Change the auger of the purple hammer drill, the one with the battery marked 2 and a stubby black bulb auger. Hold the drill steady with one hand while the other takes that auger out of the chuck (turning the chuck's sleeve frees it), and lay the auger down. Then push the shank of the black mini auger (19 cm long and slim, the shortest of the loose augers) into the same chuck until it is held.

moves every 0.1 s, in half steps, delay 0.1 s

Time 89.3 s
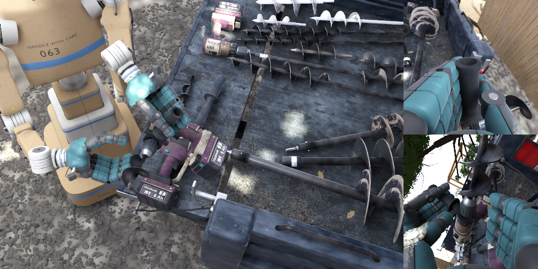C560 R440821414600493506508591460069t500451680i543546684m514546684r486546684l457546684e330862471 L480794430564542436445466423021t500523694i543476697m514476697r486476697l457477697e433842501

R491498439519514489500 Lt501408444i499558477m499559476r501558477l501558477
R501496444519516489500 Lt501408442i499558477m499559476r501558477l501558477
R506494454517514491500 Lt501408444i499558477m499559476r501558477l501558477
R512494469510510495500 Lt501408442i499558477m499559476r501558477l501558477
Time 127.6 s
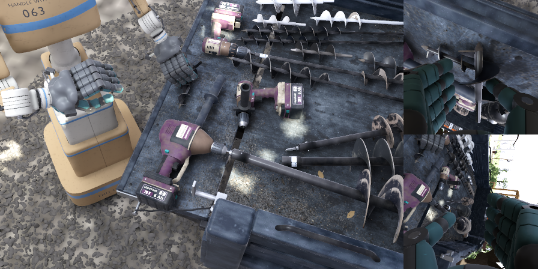C560 R432777449585531543527405514060t500456680i543541684m514541684r486541684l457541684e336811468 L490879546557572461514539591060t500543680i543457684m514457684r486457684l457457684e410802638

L500500500
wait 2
Lt500497500i500503500m500503500r500503500l500503500
Lt500495500i500505500m500505500r500505500l500505500
hold
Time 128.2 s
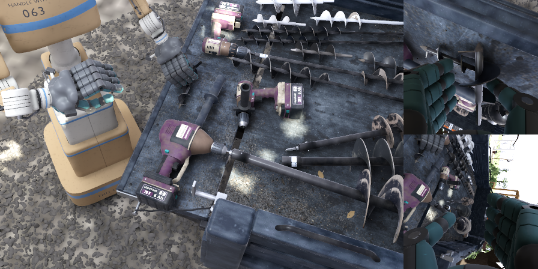C560 R432777449585531543527405514060t500456680i543541684m514541684r486541684l457541684e336811468 L490879546556573461514539591060t500545681i543459683m514459683r486459683l457459683e410803637

Lt500495500i500505500m500505500r500505500l500505500
Lt500495500i500505500m500505500r500505500l500505500
Lt500494500i500505500m500505500r500505500l500505500
Lt500494500i500505500m500505500r500505500l500505500
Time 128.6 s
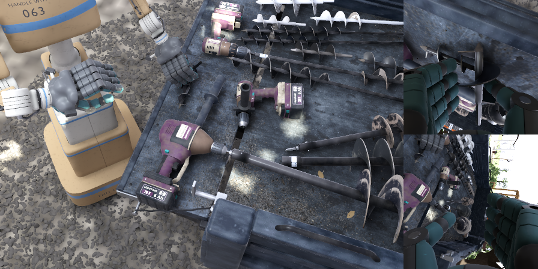C560 R433777449585531543527405514060t500456680i543541684m514541684r486541684l457541684e336811468 L490879546556573461514539591051t500540681i543464683m514464683r486464683l457464683e410803637

Lt500494500i500505500m500505500r500505500l500505500
Lt500494499i500505500m500505500r500505500l500505500
Lt500494499i500505500m500505500r500505500l500505500
Lt500499500i500505500m500505500r500505500l500505500
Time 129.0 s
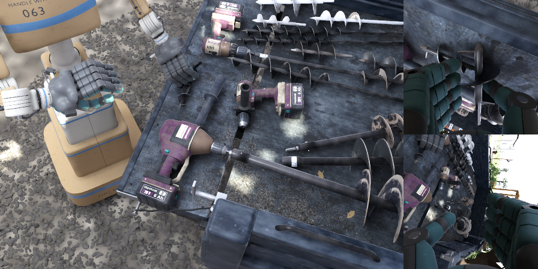C560 R433777449585531543527405514060t500456680i543541684m514541684r486541684l457541684e336811468 L490880546556573461514539591038t500534680i543471683m514471683r486471683l457471683e410803637

L498496500500502500500i500505500m500505500r500505500l500505500
Lt500501500i500505500m500505500r500505500l500505500
Li500505500m500505500r500505500l500505500
Li500505500m500499500r500505500l500505500
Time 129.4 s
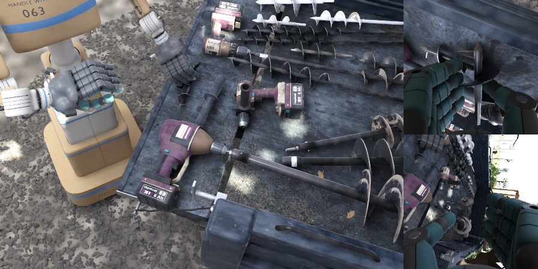C560 R433777449585531543527405514060t500456680i543541684m514541684r486541684l457541684e336811468 L490879546556573460515539591033t500535681i543476683m514476683r486476683l457476683e411802638

Li500505500r500505500l500505500
Li500505500r500505500l500505500
Li500505500r500505500l500505500
Li500505500r500505500l500505500
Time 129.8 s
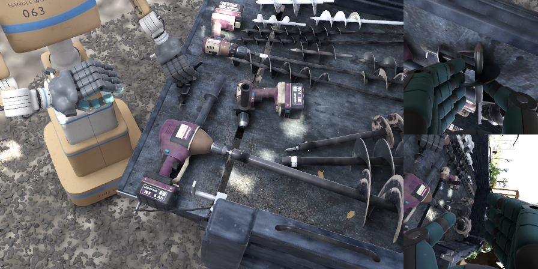C560 R432777449585531543527405514060t500456680i543541684m514541684r486541684l457541684e336811468 L490879546556573460515539591031t500536681i543479684m514479684r486479684l457479684e411802638

Li500505500r500505500l500505500
Li500505500r500505500l500505500
Li500506500r500506500l500506500
hold
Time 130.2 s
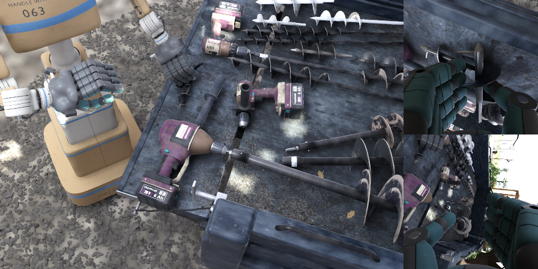C560 R433777449585531543527405514060t500456680i543541684m514541684r486541684l457541684e336811468 L490879546556573460515539591030t500536681i543481684m514481684r486481684l457481684e411802638

Li500506500r500506500l500506500
Li500506500r500506500l500506500
hold
Li500506499r500506499l500506499
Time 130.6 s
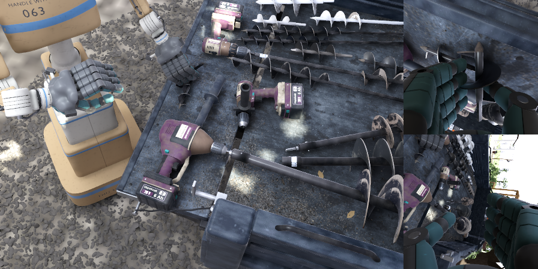C560 R433777449585531543527405514060t500456680i543541684m514541684r486541684l457541684e336811468 L490879546556573460515539591028t500536681i543482684m514482684r486482684l457482684e410802638

Li500507499r500507499l500507499
hold
hold
hold
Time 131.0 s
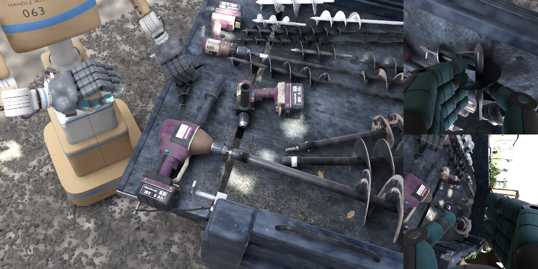C560 R433777449585531543527405514060t500456680i543541684m514541684r486541684l457541684e336811468 L490880546556573460515539591027t500536681i543484684m514484684r486484684l457484684e410802638

hold
Li500501500m500494500r500501500l500501500
Lt500492498i500504499m500504499r500504499l500504499
Lt500484496i500507498m500507498r500507498l500507498
